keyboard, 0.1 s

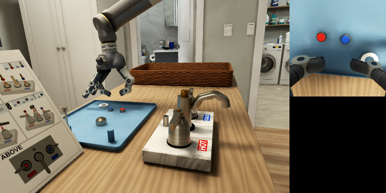R -130 216 786, 5 99 -13, -94 9 33, 40, tips 0 -33 158, 30 122 159, 0 31 160, -30 124 157. Base. Camera 1117, -1 28 96, 100 5 0

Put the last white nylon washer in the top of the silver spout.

> a16 f5 w10 i2 j2 x1
